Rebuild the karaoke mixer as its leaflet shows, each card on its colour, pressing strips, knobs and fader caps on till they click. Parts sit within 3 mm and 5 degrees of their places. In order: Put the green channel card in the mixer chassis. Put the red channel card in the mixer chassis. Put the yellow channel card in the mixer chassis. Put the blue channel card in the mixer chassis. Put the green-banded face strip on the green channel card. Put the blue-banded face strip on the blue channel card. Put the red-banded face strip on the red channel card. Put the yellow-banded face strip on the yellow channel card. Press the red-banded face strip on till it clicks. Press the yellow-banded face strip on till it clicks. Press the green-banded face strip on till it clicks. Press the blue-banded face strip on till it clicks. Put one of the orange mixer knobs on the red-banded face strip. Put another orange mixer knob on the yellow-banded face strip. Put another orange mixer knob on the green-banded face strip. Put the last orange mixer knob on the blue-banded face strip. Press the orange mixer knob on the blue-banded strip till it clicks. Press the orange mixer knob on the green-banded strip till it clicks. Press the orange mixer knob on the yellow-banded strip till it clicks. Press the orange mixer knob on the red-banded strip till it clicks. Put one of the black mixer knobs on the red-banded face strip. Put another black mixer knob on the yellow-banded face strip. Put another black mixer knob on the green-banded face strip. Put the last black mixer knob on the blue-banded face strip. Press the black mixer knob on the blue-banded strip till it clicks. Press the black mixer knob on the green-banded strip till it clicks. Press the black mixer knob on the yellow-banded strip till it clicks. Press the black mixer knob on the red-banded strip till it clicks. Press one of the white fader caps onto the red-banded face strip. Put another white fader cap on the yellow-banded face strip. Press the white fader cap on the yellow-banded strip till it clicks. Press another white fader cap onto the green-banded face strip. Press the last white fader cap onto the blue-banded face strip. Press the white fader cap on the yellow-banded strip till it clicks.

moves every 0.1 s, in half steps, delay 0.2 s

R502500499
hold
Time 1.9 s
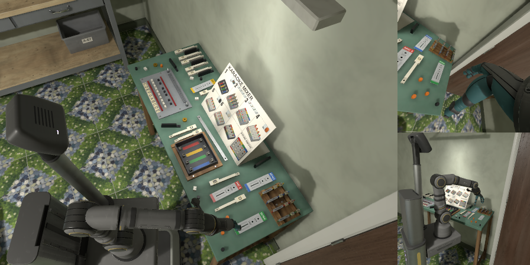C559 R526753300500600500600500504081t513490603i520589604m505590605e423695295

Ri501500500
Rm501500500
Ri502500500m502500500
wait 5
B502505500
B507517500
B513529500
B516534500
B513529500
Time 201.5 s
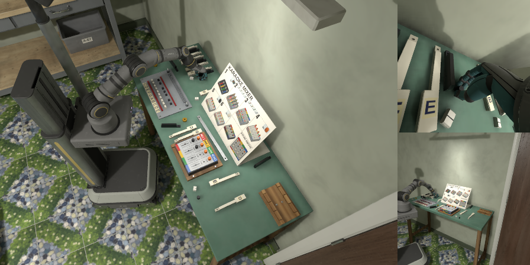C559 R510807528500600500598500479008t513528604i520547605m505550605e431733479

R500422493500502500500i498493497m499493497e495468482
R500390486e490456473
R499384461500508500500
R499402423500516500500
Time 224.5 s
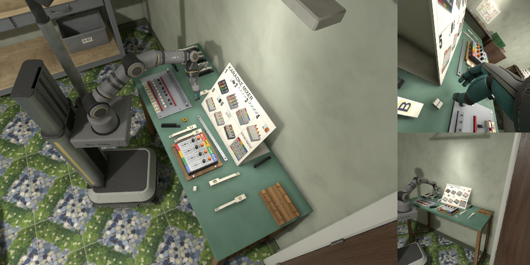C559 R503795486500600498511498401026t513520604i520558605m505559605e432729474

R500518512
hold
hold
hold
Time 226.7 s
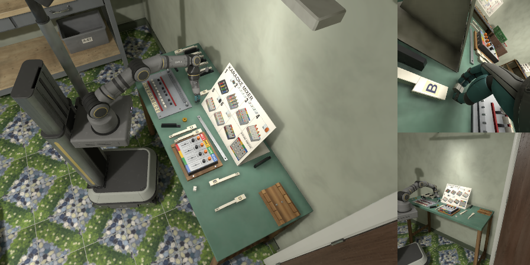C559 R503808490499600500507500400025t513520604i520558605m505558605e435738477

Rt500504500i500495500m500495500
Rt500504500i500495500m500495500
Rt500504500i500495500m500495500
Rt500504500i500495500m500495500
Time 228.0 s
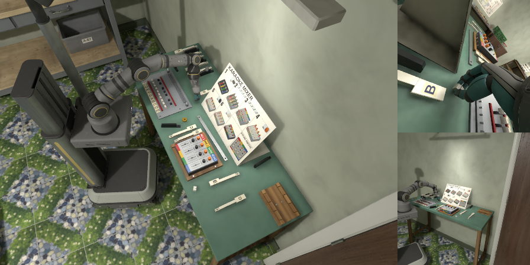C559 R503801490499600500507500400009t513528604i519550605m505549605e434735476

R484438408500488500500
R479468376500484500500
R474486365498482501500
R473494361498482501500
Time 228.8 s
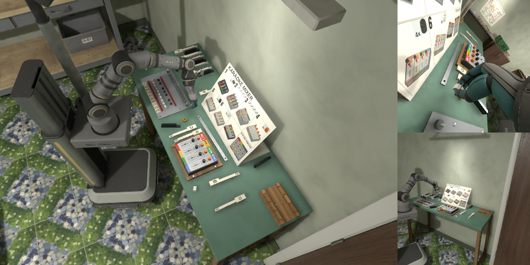C559 R497789457500600500522500403009t513529604i519550605m504549605e422709459

R473498361501482502500
R475498360498482501500
R475500360498480501500
R476500364500482500500t501522491
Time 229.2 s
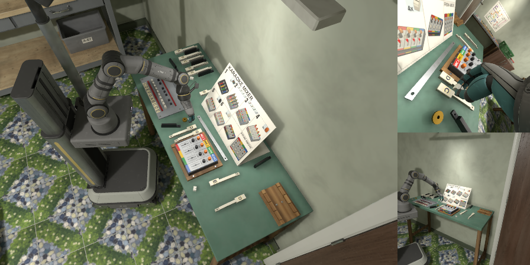C559 R494789438499600500531500405009t513529604i519550605m504549605e415703451

R476504373500482500500
R482510400
R488518432500492500500
R494516464
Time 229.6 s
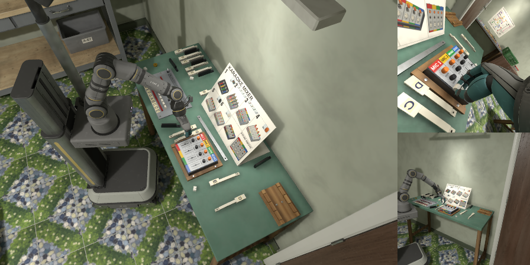C559 R490789417499600500540500408009t512529604i519550605m504549605e411700445

hold
R498504494
hold
hold
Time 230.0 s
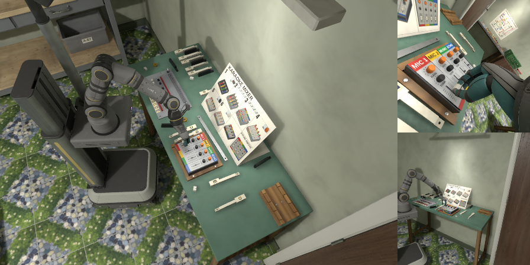C559 R488792411499600500542500409008t512529604i519550605m504549605e411700444

hold
hold
hold
R501500502
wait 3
R502508499499498498500
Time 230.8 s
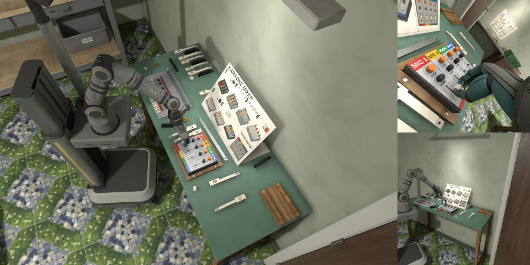C559 R488792411499600500542500409008t512529604i519550605m504549605e411700444

R503514501499496498500
R503520501
R502520499
R502516499
hold
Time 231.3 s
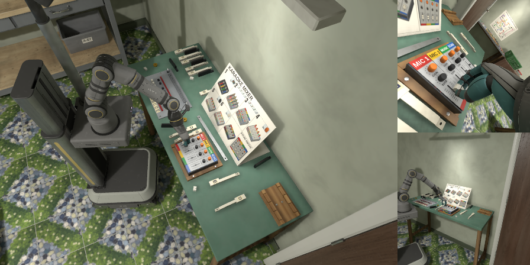C559 R488794411500600499544499410009t512529604i519550605m504549605e412701444

hold
hold
hold
R500504500t501521491i499489496
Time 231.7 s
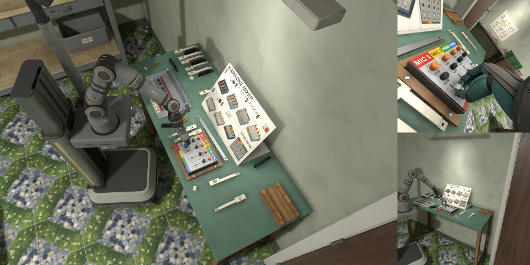C559 R489796411500600499544499410008t512529604i519550605m504549605e413701445

R500510500
R500514500
R500514500500498500500
R500514500
hold
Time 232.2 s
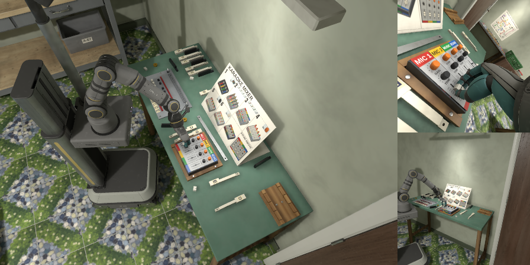C559 R489797411500600499544499410008t511529604i519549605m504549605e414702445

hold
hold
R502506499t501516494i499492497m500492497
R502504499t500506498i500497499m500497499
R502500499t500499500i500501500m500501500
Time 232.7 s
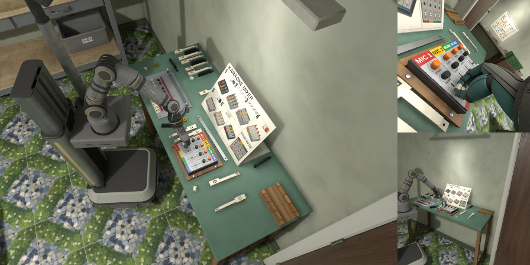C559 R489797411500600499545499411008t511528604i519549605m504549605e414702445

R500494500t500499500i500502500
R500474507500498500500t500499500i500502500m500502500
R501454521500496500500t500498500i500503500m500502500
R503446557500488500500t500495500i500506500m500506500
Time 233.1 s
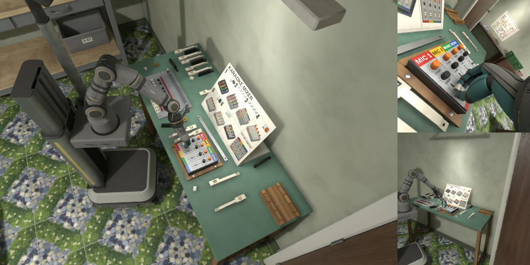C559 R489796411500600499545499411013t511526604i520551605m505551605e413702445

R505454594500480500500t501491500i500510500m500511500
R505474624501474502500
R508488639501470502500m501506500
R508500644500470500500
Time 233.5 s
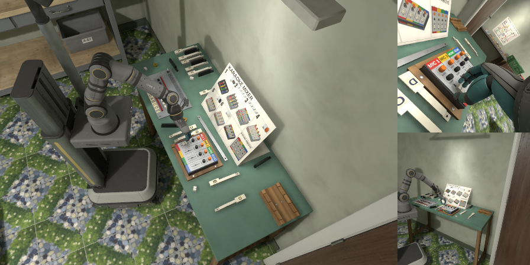C559 R489789423500600499552499415029t512519604i520560605m505560605e408699446

R508504647500468500500
R508508647500468500500
R506508648501468502500
R508508647501468502500
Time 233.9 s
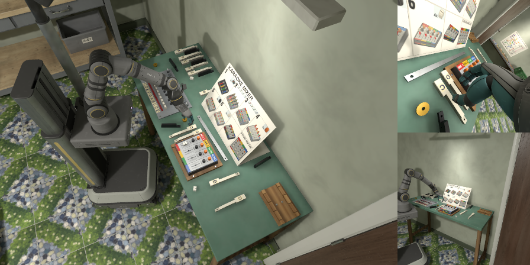C559 R491789449500600499568499426033t512517604i520562605m506562605e407699450

R508510647503468501500
R508510647502468499500
R505510646502470499500
R505508646500470500500
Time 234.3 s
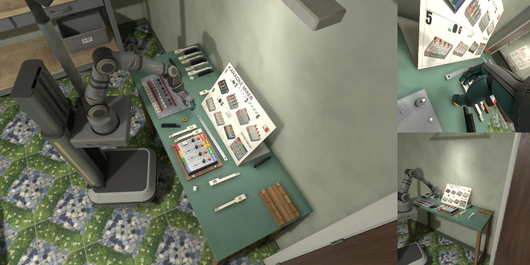C559 R492790469500600499578500437033t512517604i520562605m506562605e410702456

R508508647500468500500
R507508645502468499500e532534543
R507510645502468499500
R507510645503468501500
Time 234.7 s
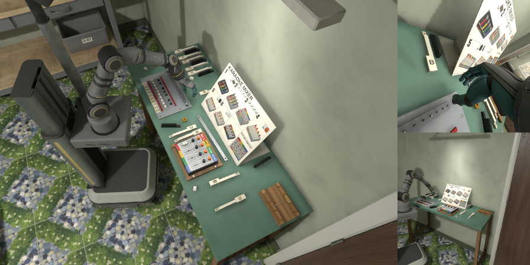C559 R494792495500600499588499453033t512517604i520562605m506562605e415706463

R507514645503470501500
R506522641502470499500
R506530629502472499500
R504538599502478499500
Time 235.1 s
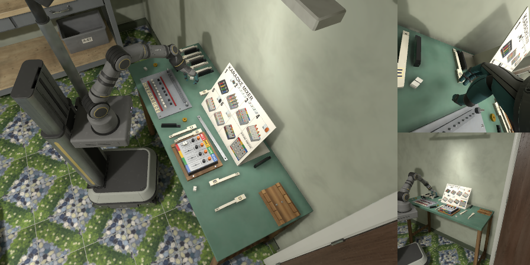C559 R495794515500600499594500466033t512517604i520562605m506562605e420714471

R503540564502486499500
R501530532
R501518513500496500500
hold
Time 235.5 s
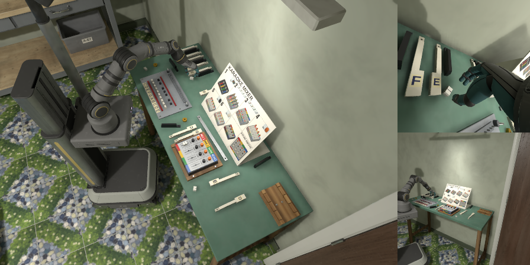C559 R496800529500600500597500476033t512517604i520562605m506562605e423721477

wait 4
R501498497
hold
hold
R501512497
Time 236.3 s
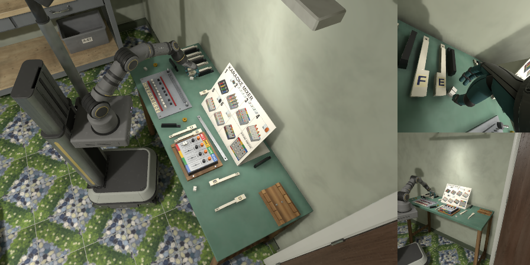C559 R496801529500600499597500476033t512517604i520562605m506562605e424722478

R501526497502500499500
R500538496
R498538497
R499528498
hold
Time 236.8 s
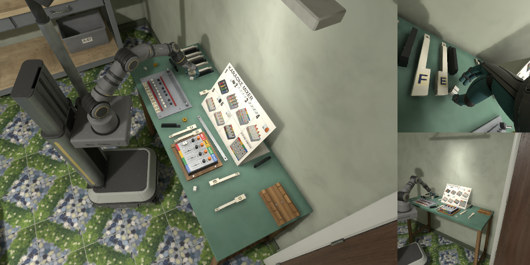C559 R496805529500600500597500476033t512517604i520562605m506562605e424724479

hold
hold
R501500497
hold
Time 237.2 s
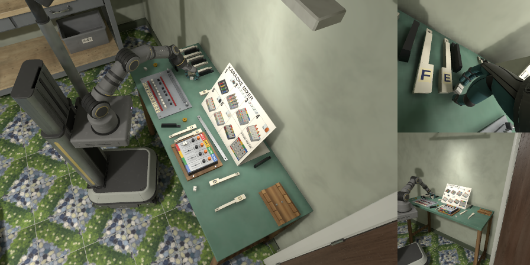C559 R496808529500600500597500476033t512517604i520562605m506562605e424724480

Rt501502500i500498500m500498500
Rt501504500i500496500m500496500
Rm500496500
Rt500504500i500496500m500496500
Ri500496500m500496500
Rt500503500m500496500
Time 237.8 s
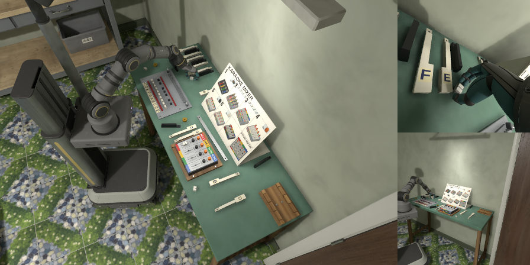C559 R496808529500600500597500476026t513520604i520558605m506559605e424724479

Ri500496500m500496500
Rt500503500i500496500m500496500
Rt500498500i500496500m500501500
Rt500503500i500500499m500499500
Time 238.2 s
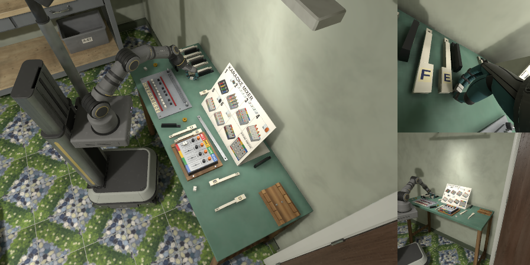C559 R496808529500600500597500476020t513522604i520554605m506554605e424724479

Rt501507498i500499499m500498498
Rt501512497i499498499m500495498
R501494497
R501472497i499495499
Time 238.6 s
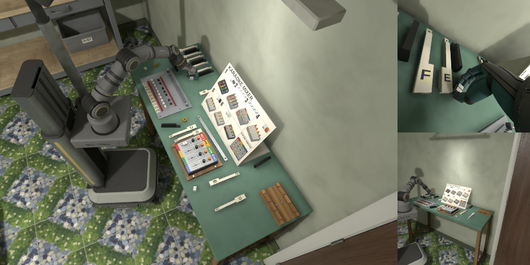C559 R496808529500600500597500476018t513524604i520554605m506554605e424724480

R501444497m499495499
R499408491
R501386478501498502500
R500392443501492502500
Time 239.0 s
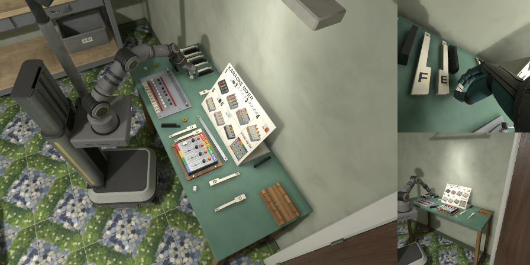C559 R496799529501600500597500477017t513524604i520554605m505554605e423721478

R501414407500486500500t500507498i500497499
R498446378500482500500t500506499m500497499
R498472362500480500500t500507498m500496498
R498488355500478500500t500508498i499496499
